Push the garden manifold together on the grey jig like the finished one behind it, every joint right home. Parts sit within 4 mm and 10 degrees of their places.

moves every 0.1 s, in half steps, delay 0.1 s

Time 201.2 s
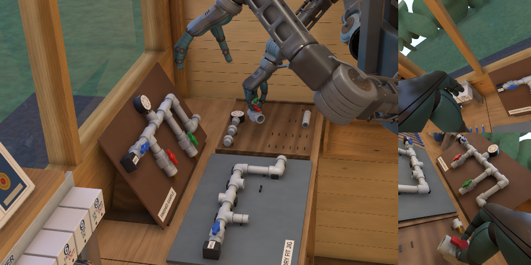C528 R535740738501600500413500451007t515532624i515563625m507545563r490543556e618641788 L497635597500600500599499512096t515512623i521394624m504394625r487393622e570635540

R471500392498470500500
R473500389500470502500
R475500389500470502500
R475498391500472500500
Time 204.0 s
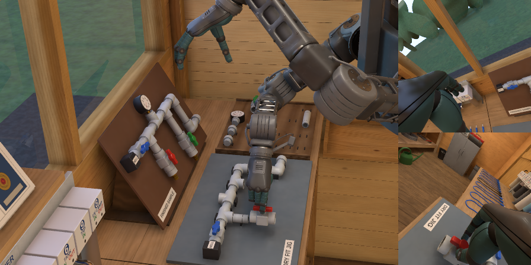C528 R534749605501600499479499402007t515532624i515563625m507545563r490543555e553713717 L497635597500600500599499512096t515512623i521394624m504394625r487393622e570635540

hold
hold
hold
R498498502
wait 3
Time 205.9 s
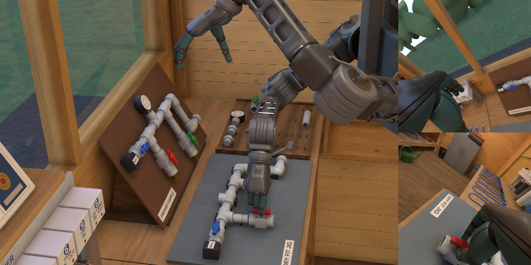C528 R533756611501600499478499402007t515532624i515563625m507545563r490543555e556715723 L497635597500600501599499512096t515512623i521394624m504394625r487393622e570635540

hold
R496500500
R492500502502498500500
R490500503
R488500503
R490500503
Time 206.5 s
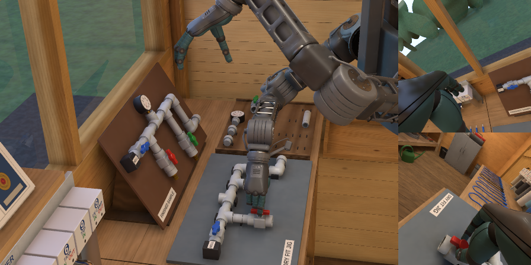C528 R532756611501600500479500402007t516531624i515563625m507545563r490543555e555715723 L497635597500600500599499512096t515512623i521394624m504394625r487393622e570635540

R488500503
R488500503
R488500503
R492500502
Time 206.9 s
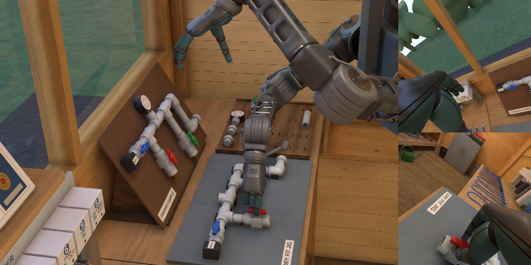C528 R530756612501600500479500402007t516531624i515563625m507545563r490543555e555714723 L497635597500600500599499512096t515512623i521394624m504394625r487393622e570635540

R494500502
hold
hold
hold
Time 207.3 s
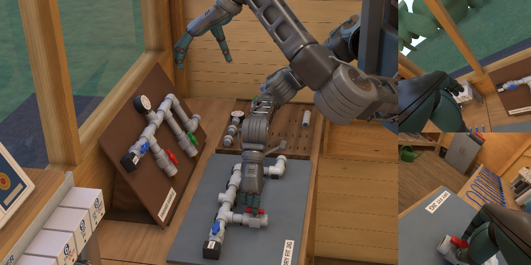C528 R529756612501600500479500402007t516531624i515563625m507545563r490543555e555714723 L497635597500600500599499512096t515512623i521394624m504394625r487393622e570635540

Rt500508498i501492498
Rt501500500i500499500
Rt500498500i500502500
Rt500496500i500504500
Rt500490500i500510500m500500502r500499503
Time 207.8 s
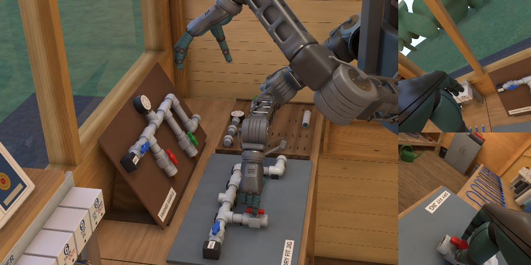C528 R529756612501600500479500402011t516529624i515565625m507545563r490543555e555714723 L497635597500600500599499512096t515512623i521394624m504394625r487393622e570635540

Rt500487500i500513500m500499507r500498506
Rt500491500i500508500m500498508r500497506
Rt499496500m500499507r500499506
Rm500500504r500500504
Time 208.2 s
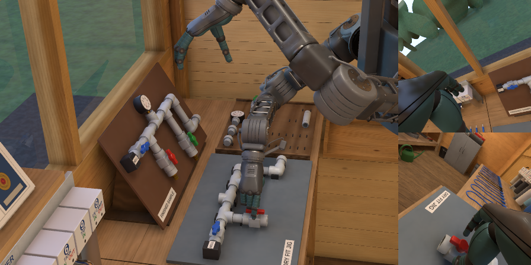C528 R529756612501600500479500402027t516517625i515576625m507543570r490540562e555714723 L497635597500600501599499512096t515512623i521394624m504394625r487393622e570635540

Rm500501503r500500503
Rr500500502
R500498500
R500490500
R500476500
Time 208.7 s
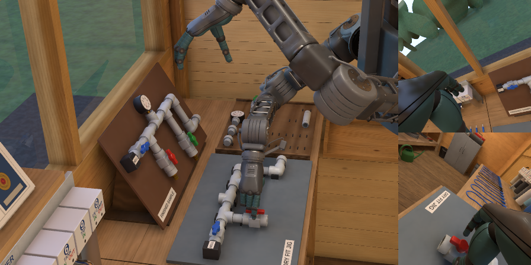C528 R529756612501600500479500402028t515517625i515576625m507544574r490540566e555714723 L497635597500600501599499512096t515512623i521394624m504394625r487393622e570635540

R498460502
R498444508500498500500
R498450534500488500500
R494474574500476502500
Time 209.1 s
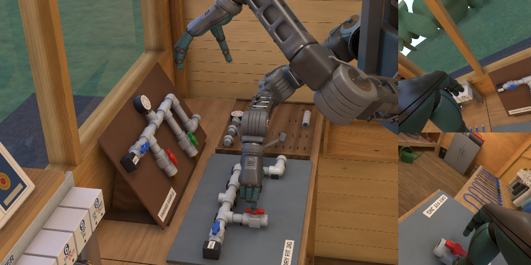C528 R529747613500600499481499402028t515517625i515576625m507544574r490540566e553710726 L497635597500600500599499512096t515512623i521394624m504394625r487393622e570635540

R490496605500468502500
R491502613500464502500
R491500613500464502500
R491500613500464502500
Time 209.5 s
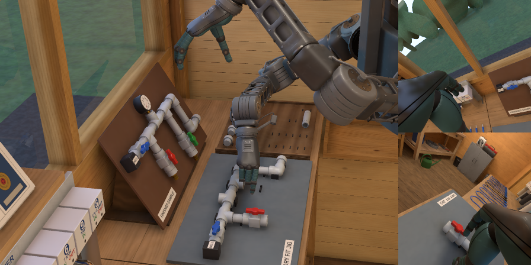C528 R527745634498600499503499400028t515517625i515576625m507544574r490540566e557706744 L497635597500600501599499512096t515512623i521394624m504394625r487393622e570635540

R491500613500464502500
R491500613500462502500
R491500613500462504500
R491502613500464504500
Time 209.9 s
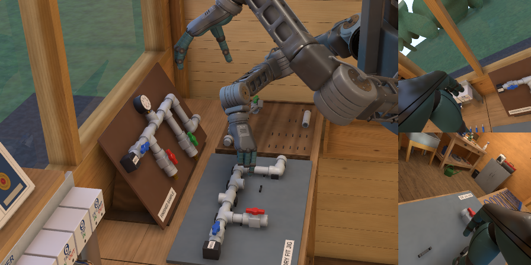C528 R525745654496600498526499403028t515517625i515576625m507544574r490540566e562702755 L497635597500600501599500512096t515512623i521394624m504394625r487393622e570635540

R489502613500464502500
R489500613500462502500e527468544
R491500613500462502500e524468541
R491500613498464502500e524472535
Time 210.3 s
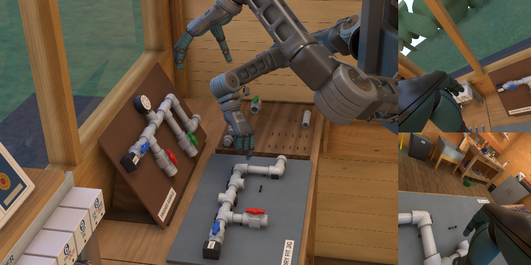C528 R523745678494600496550499414028t515517625i515576625m507544574r490540566e568696766 L497635597500600501599500512096t515512623i521394624m504394625r487393622e570635540

R489502613498464502500e524478529
R489500613498464502500e520476525
R491500613500464502500
R491500613500462502500
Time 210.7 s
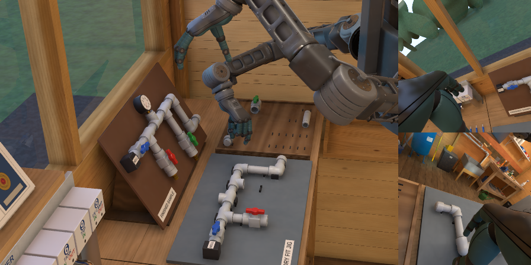C528 R520745704494599492573499432028t515517625i515576625m507544574r490540566e574689774 L497635597500600501599500512096t515512623i521394624m504394625r487393622e570635540

R489500613498462502500
R489500613498464502500
R489502613498464502500
R489504613498464502500
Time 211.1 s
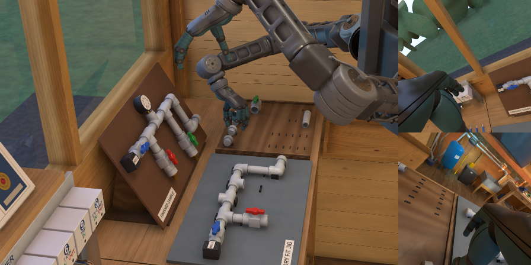C528 R518745727495599489588499453028t515517625i515576625m507544574r490540566e577686777 L497635597500600501599499512096t515512623i521394624m504394625r487393622e570635540

R490510605498466502500
R493520589500470500500
R494530562500476500500
R496536536
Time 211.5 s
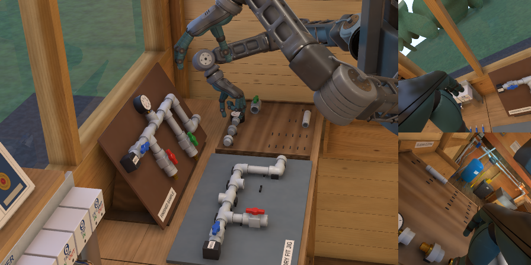C528 R516748746496599486596500472028t515517625i515576625m507544574r490540566e577686777 L497635597500600501599499512096t515512623i521394624m504394625r487393622e570635540

R499528516502494502500e498500498
R500516504
hold
hold
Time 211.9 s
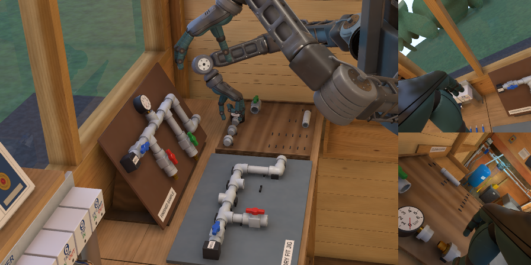C528 R516753751497599486598500478028t515517625i515576625m507544574r490540566e576686776 L497635597500600500599500512096t515512623i521394624m504394625r487393622e570635540

R500500500
R498506500
R498516500
R500528498500498498500
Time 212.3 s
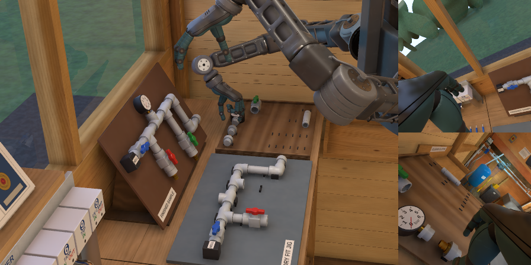C528 R515754751496599486598500478028t515517625i515576625m507544574r490540566e576686776 L497635597500600501599499512096t515512623i521394624m504394625r487393622e570635540

R500534500
R500536500500498500500
R500534500
R500528500
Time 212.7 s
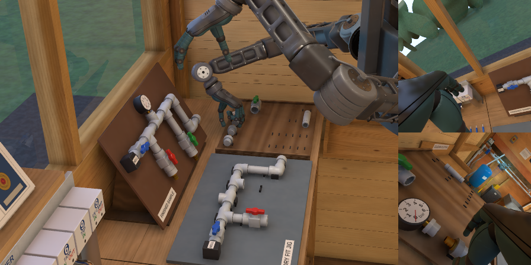C528 R516762750497599486598500480028t515517625i515576625m507544574r490540566e574690774 L497635597500600500599499512096t515512623i521394624m504394625r487393622e570635540

R500520500
R500512502
hold
hold
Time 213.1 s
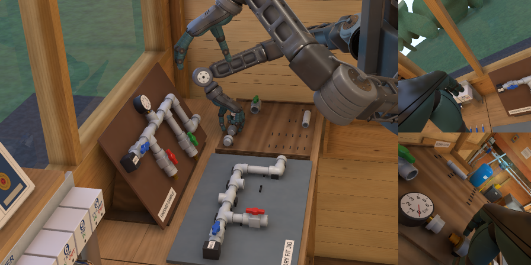C528 R515765751497599486598500479028t515517625i515576625m507544574r490540566e574691773 L497635597500600501599499512096t515512623i521394624m504394625r487393622e570635540

hold
Rt500511500i500489500
Rt500505499i500495499
Rt500504500i500496500
Rt500502500i500497500
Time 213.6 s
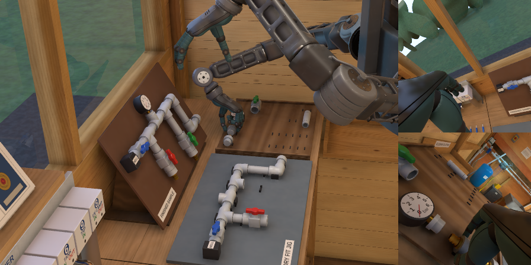C528 R515765751497599486598500479020t515523624i515570625m507544574r490540566e574691773 L497635597500600500599499512096t515512623i521394624m504394625r487393622e570635540

Rt501508499i501491499m500500499r500500499
Rt501514497i502485497m500500497r500500497
R500492500t501516496i502484496
R500476500t501517496i502484496m500500497r500500497
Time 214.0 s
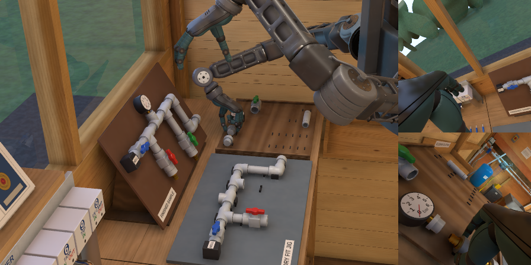C528 R516764751497599486598500479017t515524624i516568626m507544572r490540564e574691773 L497635597500600500599499512096t515512623i521394624m504394625r487393622e570635540

R500454496500504500500m500500497r500500497
R502434492500510500500i502484495m500500497
R506428472498518500500m500500497r500500497
R512434439498526500500
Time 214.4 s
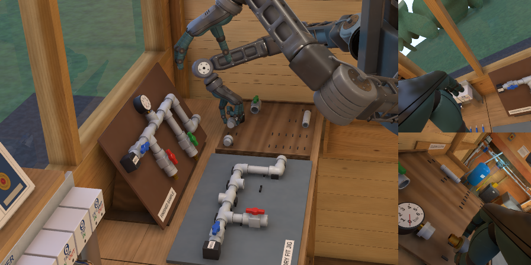C528 R516752748496599486596500473017t515524624i516568625m507544568r490540560e577687777 L497635597500600501599499512096t515512623i521394624m504394625r487393622e570635540

R516454407500530500500m500500497r500501497e515484513
R519476391500532500500
R521492387498534498500t502517496m500500497r500501498
R523498384498534498500
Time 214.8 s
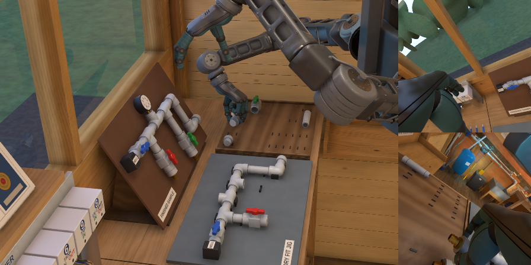C528 R519746730493599487589500455017t515524624i516568625m507544565r490541557e578685778 L497635597500600501599499512096t515512623i521394624m504394625r487393622e570635540

R523500382498534500500
R523500382498534500500m500501499r500501499
R523502384498534500500
R521502385498534500500e485516485
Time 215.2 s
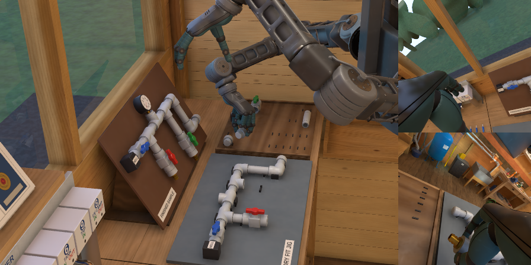C528 R524745707491599489576499435017t515524624i516568625m507545563r490542556e579688777 L497635597501600500599499512096t515512623i521394624m504394625r487393622e570635540

R521500385498532500500
R521500385500532500500
R521500383500534500500
R521500383498534500500
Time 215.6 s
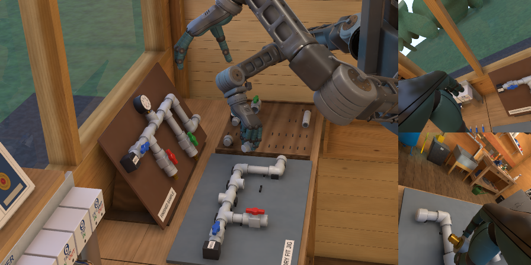C528 R530746680489599492556500417017t515524624i516568625m507545563r490543556e573694771 L497635597501600500599499512096t515512623i521394624m504394625r487393622e570635540

R521500385498534500500
R523500384498534500500e465530452
R521500385500534502500
R521498385500532502500
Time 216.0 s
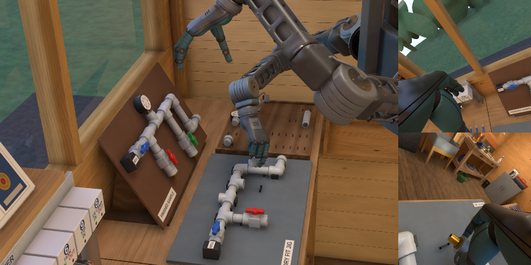C528 R534745656487599495535500406017t515524624i516568625m507545563r490543556e566701761 L497635597500600500599499512096t515512623i521394624m504394625r487393622e570635540

R521498385498532500500
R523500384498534500500
R523500386498534500500
R523500384500534500500
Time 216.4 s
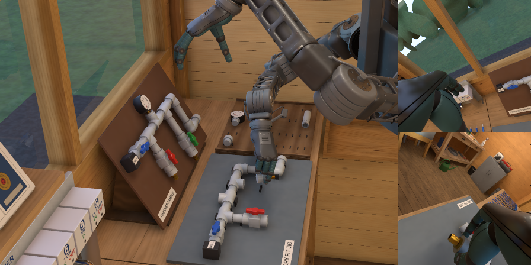C528 R539745633487599498512499401017t515524624i516568625m507545563r490543556e559709744 L497635597501600500599499512096t515512623i521394624m504394625r487393622e570635540

R521502385500534500500
R521508385500534500500
R520522399498532500500
R515538421498528500500
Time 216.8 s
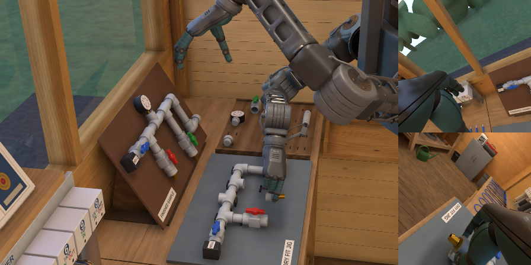C528 R543746612487599501491500400017t515524624i516568625m507545563r490543556e556715727 L497635597501600500599499512096t515512623i521394624m504394625r487393622e570635540

R509548449500520500500
R505548476500512502500
R502534492
R500518500
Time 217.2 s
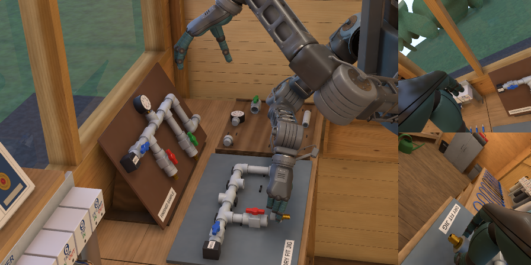C528 R545755602487599502478499402017t515524624i516568625m507545563r490543556e560721715 L497635597500600500599499512096t515512623i521394624m504394625r487393622e570635540

hold
hold
hold
R498504508
R499508514
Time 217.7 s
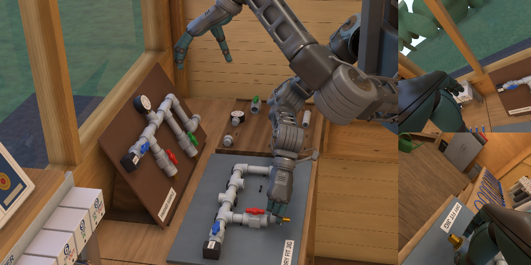C528 R545757602487599502478499402017t515524624i516568625m507545563r490543556e560721715 L497635597500600501599499512096t515512623i521394624m504394625r487393622e570635540

R499514518
R499516520
R497518520
R497520520
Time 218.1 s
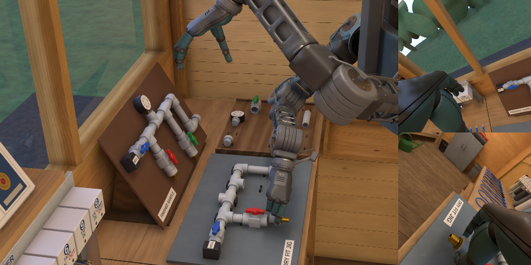C528 R544759606487599502478499402017t515524624i516568625m507545563r490543556e561722718 L497635597500600501599499512096t515512623i521394624m504394625r487393622e570635540

R499518512
R500518506
R500514502
R500510500
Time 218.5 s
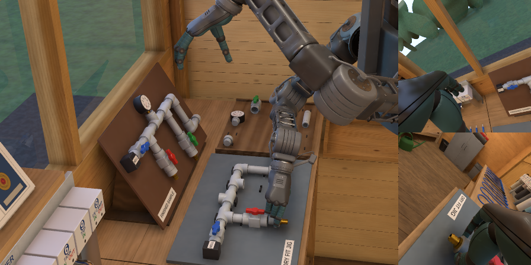C528 R544763608487599502478499402017t515524625i516568625m507545563r490543556e563723721 L497635597500600501599499512096t515512623i521394624m504394625r487393622e570635540

R498506500
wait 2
R500500500
hold
R498498502
R494498502
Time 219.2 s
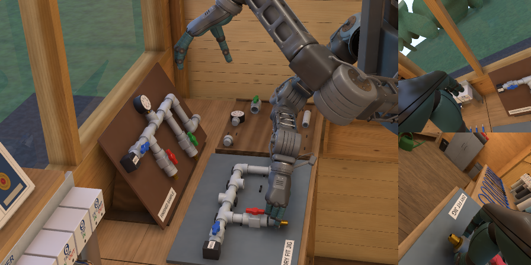C528 R544764608487599502478499402017t515524625i516568625m507545563r490543556e563723721 L497635597500600500599499512096t515512623i521394624m504394625r487393622e570635540

R490498503
R490500503
R490500503
R490500503
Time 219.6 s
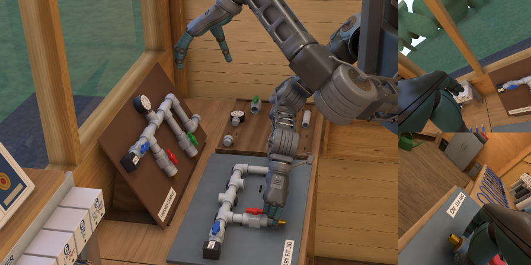C528 R542764609487599502478499402017t515524625i516568625m507545563r490543556e563722722 L497635597500600501599499512096t515512623i521394624m504394625r487393622e570635540

R490498501
R490498501
R492500500
R492500500e492492500
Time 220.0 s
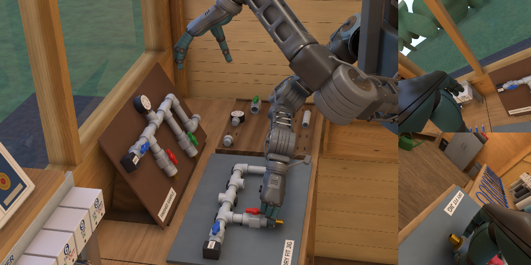C528 R540764609487599502478499402017t515524625i516568625m507545563r490543556e562722722 L497635597500600500599499512096t515512623i521394624m504394625r487393622e570635540

hold
hold
hold
hold
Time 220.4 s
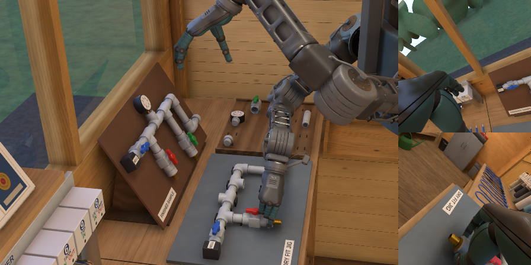C528 R539764609487599502478499402017t515524625i516568625m507545563r490543556e561721722 L497635597500600500599499512096t515512623i521394624m504394625r487393622e570635540

hold
Rt501509498i501492498
Rt500501500i500499500
Rt500498500i500502500
Rt500496500i500504500
Rt500490500i500510500m500499503r500499502
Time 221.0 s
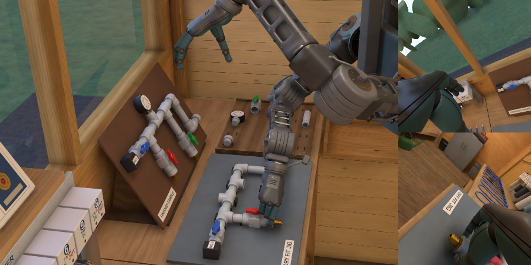C528 R539764609487599502478499402021t515522625i515571625m507545563r490543556e561721722 L497635597500600501599499512096t515512623i521394624m504394625r487393622e570635540

Rt500484500i500517500m500499507r500499505
Rt500487500i500513500m500498507r500499506
Rm499500506r500499506
Rt500498500m499500505r500499505
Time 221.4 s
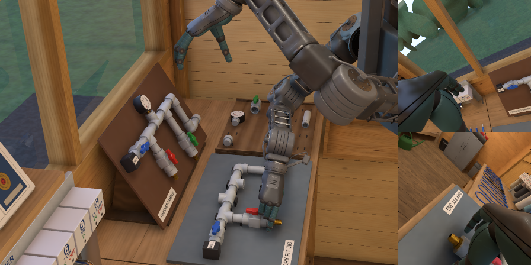C528 R539764609487599502478499402042t515507625i515586625m507543570r490541561e561721722 L497635597500600501599499512096t515512623i521394624m504394625r487393622e570635540

hold
Rm500500502r500500502
R500498502r500500501
R500490502
R500476500
